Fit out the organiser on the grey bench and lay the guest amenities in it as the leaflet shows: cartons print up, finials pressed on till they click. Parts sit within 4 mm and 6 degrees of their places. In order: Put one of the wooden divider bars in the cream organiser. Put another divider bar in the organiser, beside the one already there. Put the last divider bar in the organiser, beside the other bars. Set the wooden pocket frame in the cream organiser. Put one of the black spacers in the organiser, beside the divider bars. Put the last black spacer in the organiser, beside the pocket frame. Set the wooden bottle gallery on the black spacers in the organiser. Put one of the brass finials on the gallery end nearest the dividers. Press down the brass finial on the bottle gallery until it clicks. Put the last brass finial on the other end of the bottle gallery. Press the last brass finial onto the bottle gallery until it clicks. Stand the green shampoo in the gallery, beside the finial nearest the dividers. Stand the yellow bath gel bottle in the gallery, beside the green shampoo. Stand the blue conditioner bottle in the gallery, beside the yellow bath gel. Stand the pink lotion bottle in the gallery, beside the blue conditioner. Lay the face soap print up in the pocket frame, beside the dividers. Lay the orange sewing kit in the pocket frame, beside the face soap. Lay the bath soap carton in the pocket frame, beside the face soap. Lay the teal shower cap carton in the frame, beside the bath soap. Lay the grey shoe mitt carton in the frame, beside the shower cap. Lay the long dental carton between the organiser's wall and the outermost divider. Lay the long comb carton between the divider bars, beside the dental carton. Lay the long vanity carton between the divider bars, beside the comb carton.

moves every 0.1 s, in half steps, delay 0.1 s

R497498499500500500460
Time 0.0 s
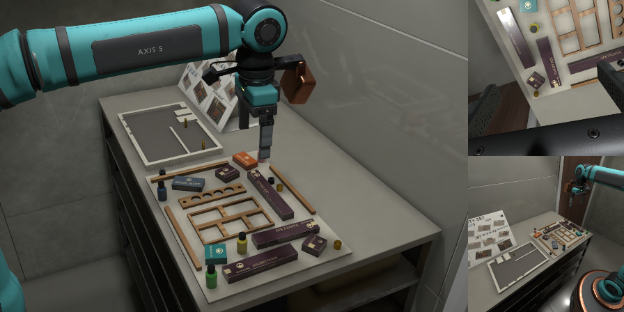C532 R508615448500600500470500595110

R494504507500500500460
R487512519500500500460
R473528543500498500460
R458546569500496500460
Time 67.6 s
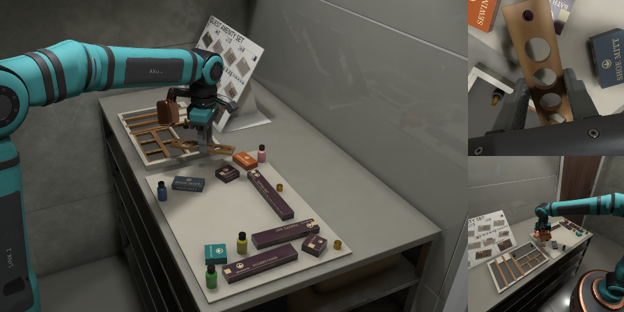C532 R478664526500600499467499406039

R461498640502588499500
R463504634502584499500
R467512619502576499500
R476524580504552500500
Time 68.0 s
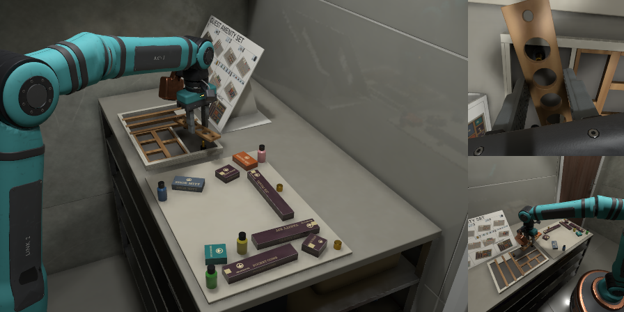C532 R472664548500600499426499433039

R487532541504528500500
R496524511
hold
R499500498500500500500
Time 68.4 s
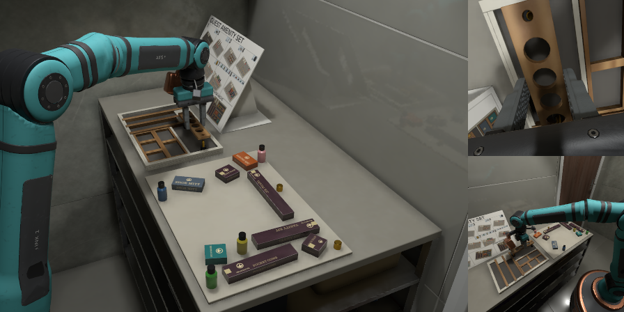C532 R469669562500600500409500458039

hold
hold
R499502498
R499506498
R499508498
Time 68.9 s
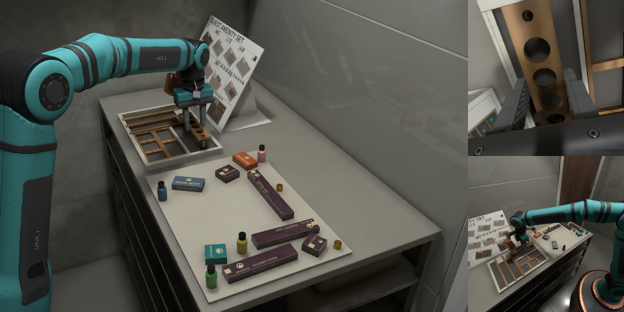C532 R469670562500600500409500458039

R499508498
R499506498
R499508498
R499510498
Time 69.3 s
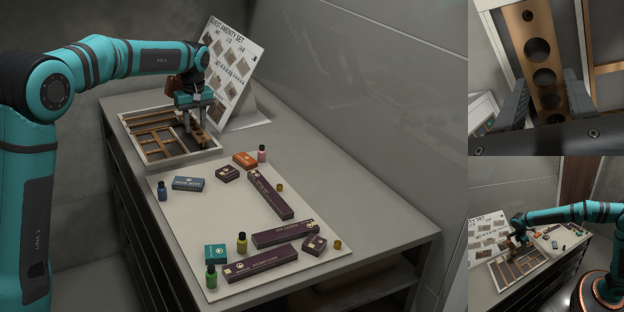C532 R469672562500600500409500458039

R498514496499500498500
R499516498
R499516498
R499512498
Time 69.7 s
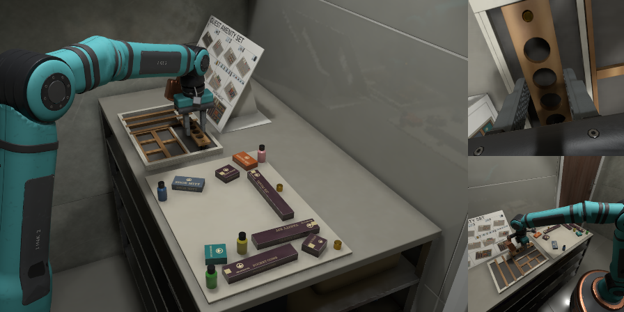C532 R469674562500600500409500458039

hold
hold
hold
R499498498500500500510
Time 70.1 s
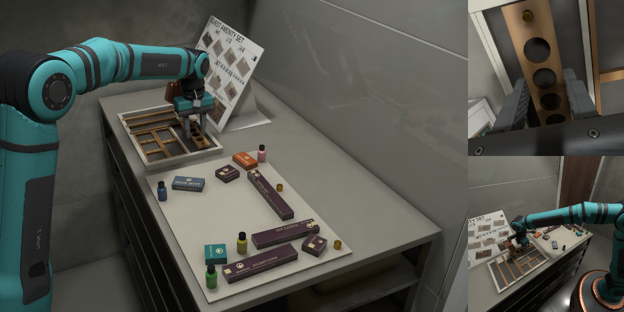C532 R469677562501600500409500458039

R499498498500500500505
hold
hold
R498494496
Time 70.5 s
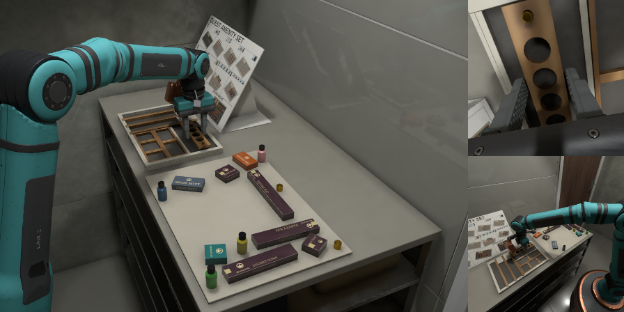C532 R469677563500600500409500458044

R498480496
R501462493
R518448472500498500500
R539446444500494500500
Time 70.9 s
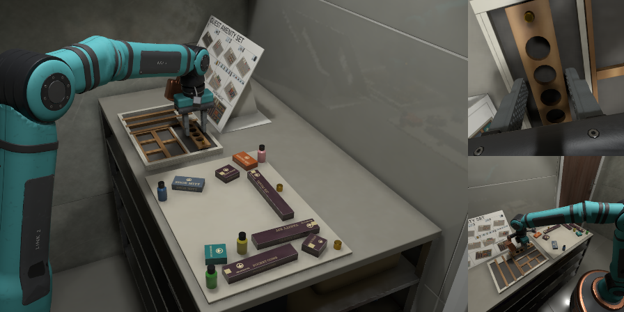C532 R469673562501600500409500458044

R562458413500492500500
R578476394500490500485
R587490381500490500500
R589496375500488500500
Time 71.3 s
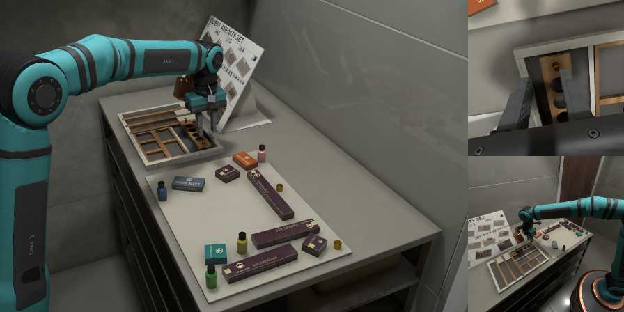C532 R481667546500600500412500453029

R591498375500488500500
R591498375500488500500
R591498375499488498500
R591496375499488498500
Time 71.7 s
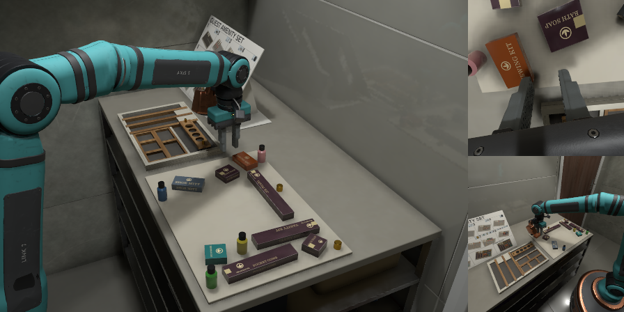C532 R495667527500600501415500448029

R591498375499488498500
R591498375497490499500
R590498373497490499500
R591498375497488499500
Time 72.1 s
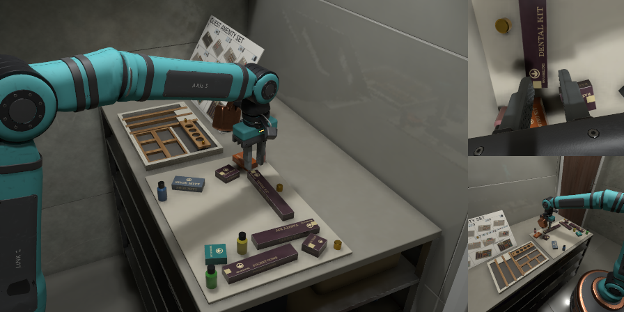C532 R514667502500600500419500441029

R593498374499488498500
R593498374499488498500
R593498374499488498500
R591498375499488498500
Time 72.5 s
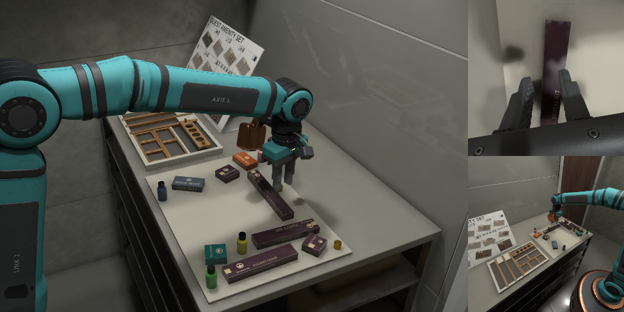C532 R529667482500600501424500435029

R591498375497488499500
R591500375497490499500
R589508380497490499500
R580518390499490498500
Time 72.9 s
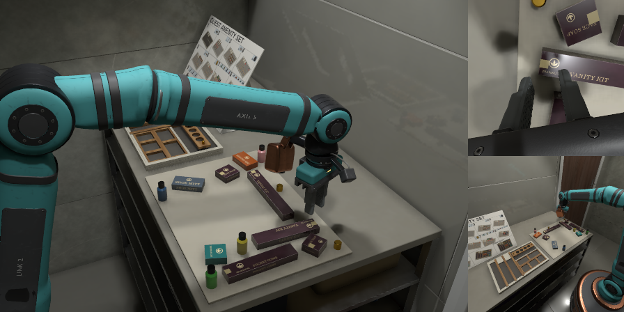C532 R547667456500600500429500429029

R558530420
R534532452499496498500
R513524481
hold
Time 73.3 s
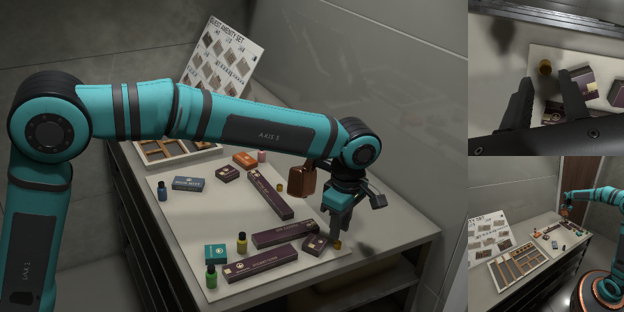C532 R557672443500600501432501426029

hold
hold
R500498500
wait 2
R499498503
hold
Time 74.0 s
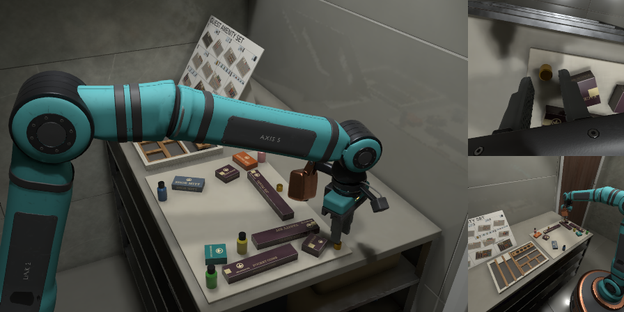C532 R558673443501600500432501426029

hold
hold
R498512501
R498526501501500502500
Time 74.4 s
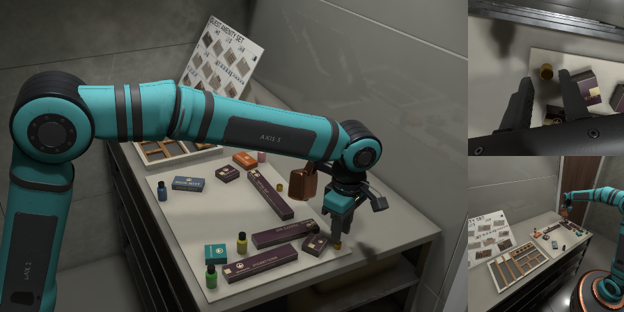C532 R558673443501600500432501426029

R498536501
R498534501
R498524501
R498512501
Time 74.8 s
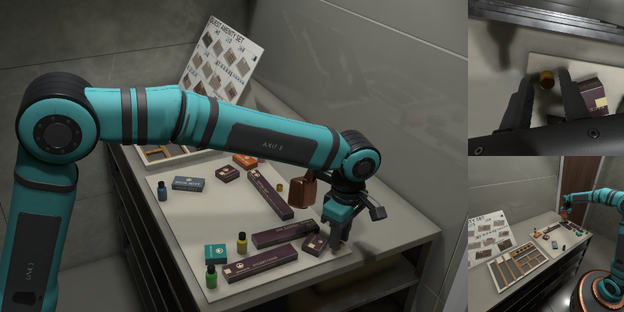C532 R558679443500600501432500426029

hold
R497498499499500498471
R497498499
hold
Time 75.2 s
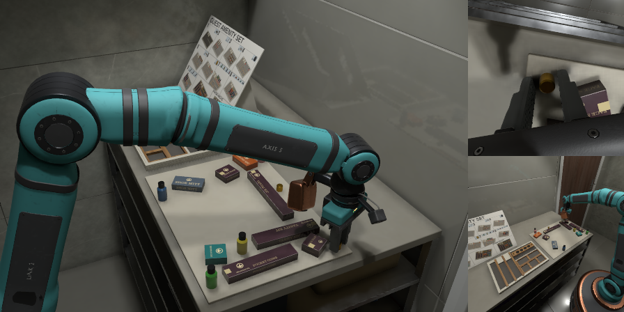C532 R558681443500600500432500426017

hold
R498496501
R498482501
R498464501
R497442499
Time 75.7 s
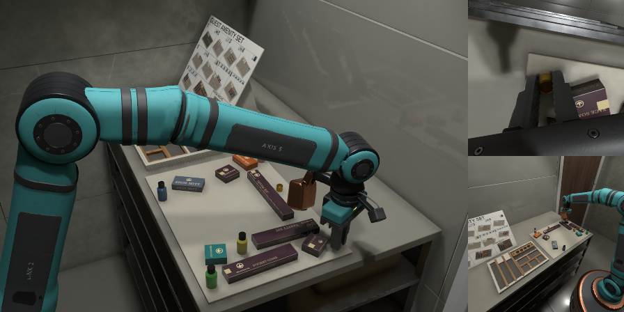C532 R558679443500600500432500426016

R495428504
R481426526
R460434553
R439456584
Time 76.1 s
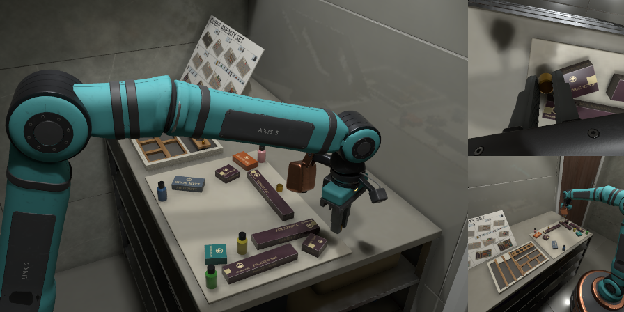C532 R556667446500600500432500426016

R423478604
R416494618501502502500
R414496621
R412498622
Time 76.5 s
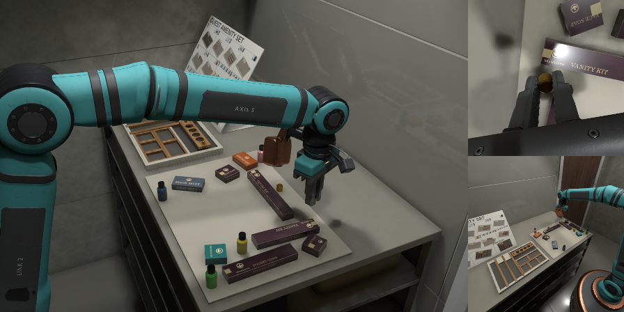C532 R542663465500600500432500427016

R412498622
R411498620
R411498620
R411498620503502501500
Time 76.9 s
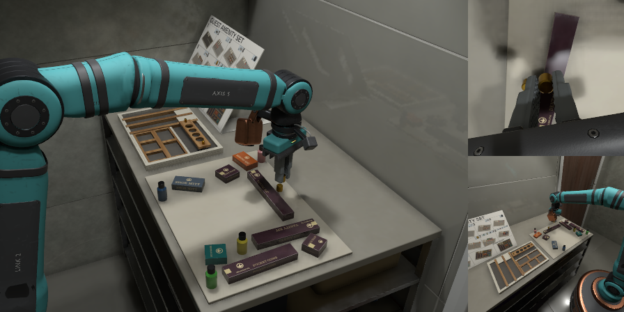C532 R527663487500600499431500427016

R414498621
R414498621
R414498621
R412500622500502500500
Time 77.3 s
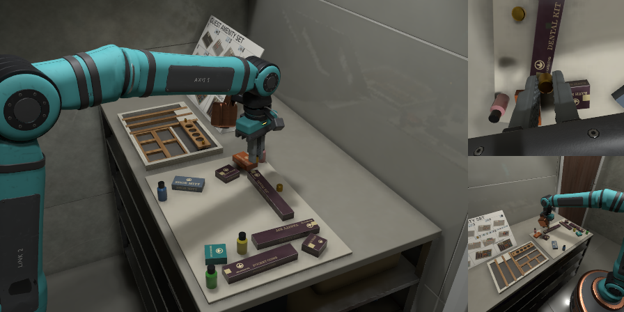C532 R511663509500600500431500428016

R414500621
R414498621
R413496619503500501500
R413498619
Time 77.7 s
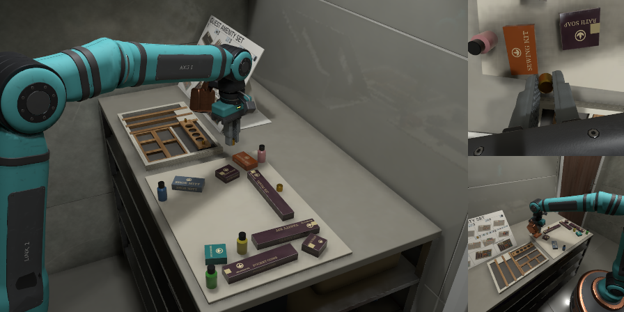C532 R495663532501600499430500429016

R413498619503502501500
R413498619
R413498619
R414498621
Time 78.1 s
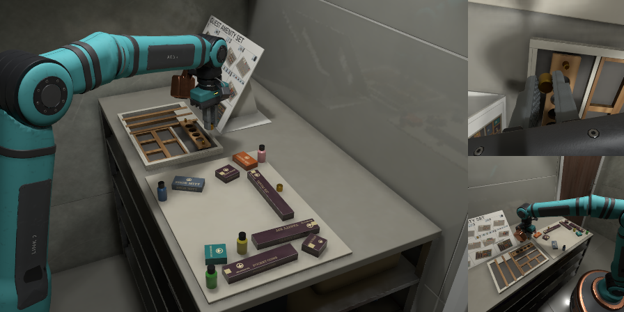C532 R480663554500600499429500429016

R414500621
R417504615
R425512603501502502500
R448522571
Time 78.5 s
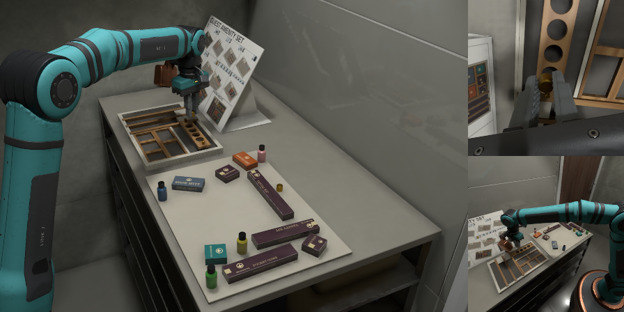C532 R464664575500600500429500429016

R472530536
R491522510
R498510501502500499500
hold
